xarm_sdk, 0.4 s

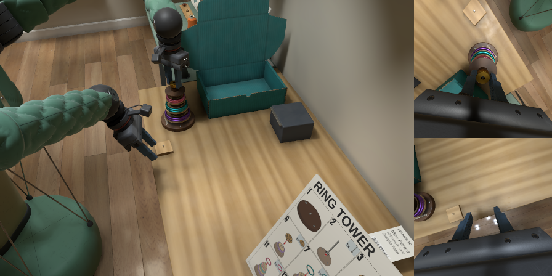R 661 -16 124, 46 16 -87, 32 -95 0, 48. L 659 263 168, 0 0 -100, -89 46 0, 29. Base. Camera 963 -679 816, -15 72 -68, 98 18 -2
right.set_servo_cartesian([661.3, -16.4, 124.5, 179.9, -29.4, 19.0])
right.set_gripper_position(374)
left.set_servo_cartesian([658.5, 263.2, 168.3, -179.8, 0.0, -117.5])
left.set_gripper_position(224)
base.move(0.0, 0.0, 0.0)

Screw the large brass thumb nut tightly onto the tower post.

right.set_servo_cartesian([661.2, -16.4, 124.5, 179.9, -29.4, 19.0])
left.set_servo_cartesian([658.5, 263.2, 167.7, -179.8, -0.1, -151.4])
left.set_gripper_position(142)
base.move(-0.1, 0.0, 0.0)
